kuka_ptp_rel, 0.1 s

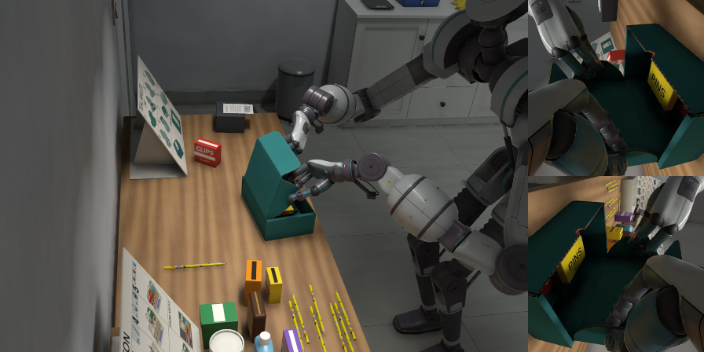R joints 51 35 -31 119 38 -49 -60, 754 -84 153, 87 -3 -50, 6 100 5, 0, tips 21 45 152, 29 63 153, 6 66 154. L joints 55 45 -40 124 23 -48 -35, 737 126 153, 85 17 -50, -22 97 -4, 0, tips 21 -45 152, 30 -63 153, 6 -67 153. Torso joints 451. Base. Camera 1209 1432 1147, -23 -79 -56, -97 24 7

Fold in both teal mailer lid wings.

R: PTP_REL {A1 -2.15, A2 0.30, A3 0.04, A4 0.16, A5 -1.93, A6 4.28, A7 -1.47}
L: PTP_REL {A1 -2.90, A2 -0.35, A3 0.78, A4 0.12, A5 -4.85, A6 3.31, A7 0.06}
